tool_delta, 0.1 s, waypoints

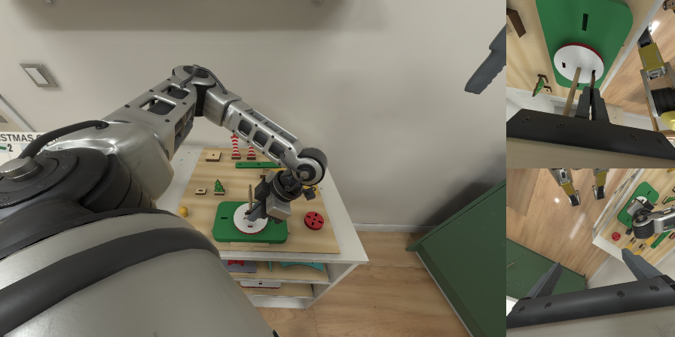R 231 36 110, 0 100 0, -69 0 72, 110. L -1 393 252, -53 85 2, -4 0 -100, 5. Base. Head 46 42. Camera 498, 0 67 74, 100 0 0

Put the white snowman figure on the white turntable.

R500499500 L502500503500500500495 B500500500 E495496
